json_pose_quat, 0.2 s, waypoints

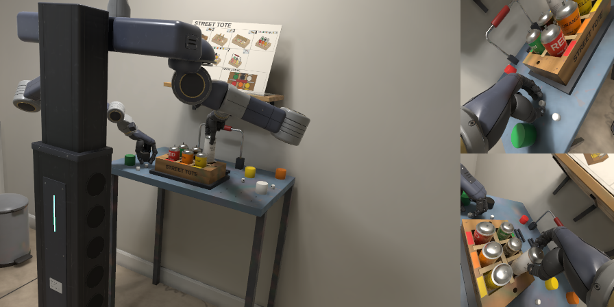R 470 -81 166, 14 12 -98, 75 63 19, 38, tips 15 19 124, 24 72 125, 7 73 125, -10 43 56, -22 42 51. L 398 174 33, 5 -3 -100, -87 49 -5, 21, tips 15 -29 125, 24 -65 126, 6 -65 125, -10 -40 66, -21 -39 59. Base. Camera -727 -706 460, 88 39 -25, 43 -90 11
{"right": {"position": [0.470, -0.081, 0.166], "rotation": [0.041, 0.420, 0.903, 0.085], "gripper": 0.038, "thumb": [0.015, 0.019, 0.124], "index": [0.024, 0.072, 0.125], "middle": [0.007, 0.073, 0.125], "ring": [-0.010, 0.043, 0.056], "little": [-0.022, 0.042, 0.051]}, "left": {"position": [0.398, 0.174, 0.033], "rotation": [0.013, -0.503, 0.864, -0.023], "gripper": 0.021, "thumb": [0.015, -0.029, 0.125], "index": [0.024, -0.065, 0.126], "middle": [0.006, -0.065, 0.125], "ring": [-0.010, -0.040, 0.066], "little": [-0.021, -0.039, 0.059]}, "base": [0.000, 0.000, 0.000]}

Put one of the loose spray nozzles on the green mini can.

{"right": {"position": [0.470, -0.082, 0.141], "gripper": 0.023, "thumb": [0.016, 0.040, 0.120], "index": [0.022, 0.061, 0.123], "middle": [0.006, 0.064, 0.122], "ring": [-0.010, 0.043, 0.055], "little": [-0.021, 0.041, 0.052]}, "left": {"position": [0.402, 0.175, 0.020], "rotation": [0.014, -0.503, 0.864, -0.024], "gripper": 0.011, "thumb": [0.015, -0.035, 0.125], "index": [0.024, -0.059, 0.126], "middle": [0.006, -0.060, 0.125], "ring": [-0.010, -0.040, 0.065]}}
